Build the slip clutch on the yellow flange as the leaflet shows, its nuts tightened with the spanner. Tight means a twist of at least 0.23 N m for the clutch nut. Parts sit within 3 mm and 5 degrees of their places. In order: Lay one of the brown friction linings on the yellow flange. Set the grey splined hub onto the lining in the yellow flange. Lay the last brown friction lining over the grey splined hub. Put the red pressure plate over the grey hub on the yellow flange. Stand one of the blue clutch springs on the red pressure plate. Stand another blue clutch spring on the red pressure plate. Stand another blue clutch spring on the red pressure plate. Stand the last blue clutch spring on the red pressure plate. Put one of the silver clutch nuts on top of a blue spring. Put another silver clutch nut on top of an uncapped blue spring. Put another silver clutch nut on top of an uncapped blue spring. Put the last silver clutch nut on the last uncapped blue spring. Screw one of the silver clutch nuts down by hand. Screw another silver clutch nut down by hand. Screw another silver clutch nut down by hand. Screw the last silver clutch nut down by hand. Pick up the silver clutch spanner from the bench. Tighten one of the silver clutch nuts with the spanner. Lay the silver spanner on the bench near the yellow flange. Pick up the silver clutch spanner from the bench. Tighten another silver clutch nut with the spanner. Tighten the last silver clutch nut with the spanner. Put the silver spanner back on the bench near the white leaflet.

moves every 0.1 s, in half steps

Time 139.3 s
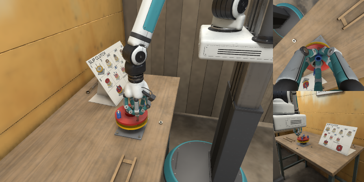C530 R496612401500600500405500532015t500484646i515495647m509512647r490512647l485495647e543464431

R504506502
R504514502
R502522501
R502524501
R502520501
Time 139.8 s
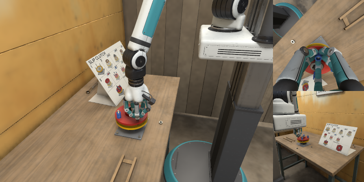C530 R496617401500600500405500532014t500484646i515495647m509512647r490512647l485495647e541467430

R502516501
R504508502m497495497r504495497l506502497
hold
hold
Rt500502499i497501499m498498499r502498499l503501499
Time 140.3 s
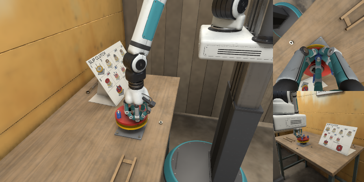C530 R496619401500600500405500532014t500484646i515495647m510512647r491512647l485495647e540468429

Rt500499500i500501500m499500500r499500500l500499500
Ri501500500m500501500
Rt500499500r499501500l499500500
Ri501499500m501501500
Rt500499500r499501500l499500500
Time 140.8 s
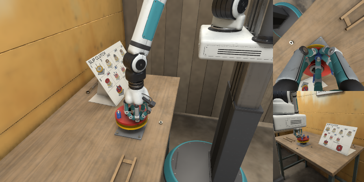C530 R496619401500600500405500532018t500483647i517495647m510513647r489513647l483494647e540468429

Rt500495500i505498500m503504500r497504500l495498500
Ri505498499m503505499r497505499l495498499
Rt500496500
Rm502503500r499503500
Ri501500500l499500500
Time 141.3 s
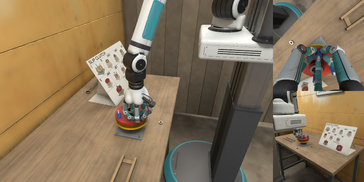C530 R496619401500600500405500532029t500478647i522493646m513518646r486518647l478493646e540468429

hold
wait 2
R504488502
R504476502
R502466501
R502466501
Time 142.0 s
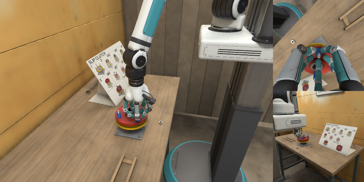C530 R496615401500600500405500532029t500477647i522493646m514518647r486518647l478493646e541465430

R502476501
hold
hold
hold
Rt500496501i505499502m502503501r498503501l495499502
Rt500480505i525492506m511516505r489516505l480494506
